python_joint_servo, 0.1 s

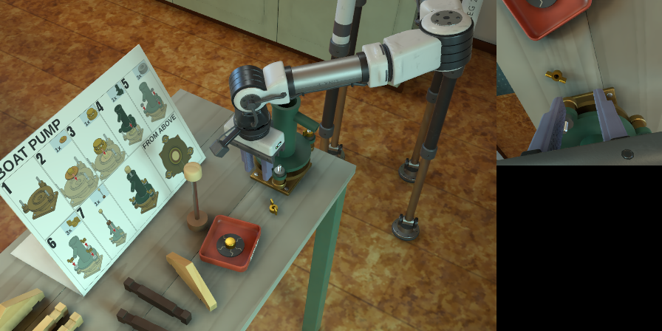R joints -18 96 99 86 81 87 -48, 748 -219 862, -7 7 -99, -32 -95 -5, 34. Torso joints 623. Camera 1557 1 1787, -65 -19 -74, -29 96 0
arm.servo_j([-0.318, 1.676, 1.734, 1.506, 1.421, 1.511, -0.843])
arm.gripper.move(0.034)
torso.move(0.623)

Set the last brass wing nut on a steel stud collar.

arm.servo_j([-0.382, 1.652, 1.738, 1.490, 1.395, 1.472, -1.055])
